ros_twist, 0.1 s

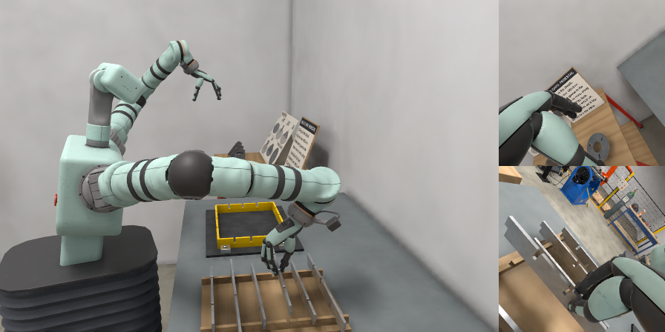R 408 -483 86, 0 0 -100, -98 18 0, 0, tips 13 35 104, 18 47 106, 2 46 105. L 476 295 392, 0 0 -100, -100 0 0, 81, tips 13 10 103, 18 -89 104, 3 -90 105. Base. Camera 76 -1152 529, 36 90 -27, 93 -37 -2

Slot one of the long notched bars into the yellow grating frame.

right_twist: {linear: {x: 0.032, y: 0.186, z: 0.075}, angular: {x: 0.01, y: -0.02, z: 0.93}}
right_gripper: {position: 0.000}
right_thumb: {thumb_x: 0.000, thumb_y: 0.000, thumb_z: 0.000}
right_index: {index_x: 0.000, index_y: 0.000, index_z: 0.000}
right_middle: {middle_x: 0.000, middle_y: 0.000, middle_z: 0.000}
left_twist: {linear: {x: 0.000, y: 0.000, z: 0.000}, angular: {x: 0.00, y: 0.00, z: 0.00}}
left_gripper: {position: 0.081}
left_thumb: {thumb_x: 0.000, thumb_y: 0.000, thumb_z: 0.000}
left_index: {index_x: 0.000, index_y: 0.000, index_z: 0.000}
left_middle: {middle_x: 0.000, middle_y: 0.000, middle_z: 0.000}
cmd_vel: {linear: {x: 0.000, y: 0.000}, angular: {z: 0.00}}
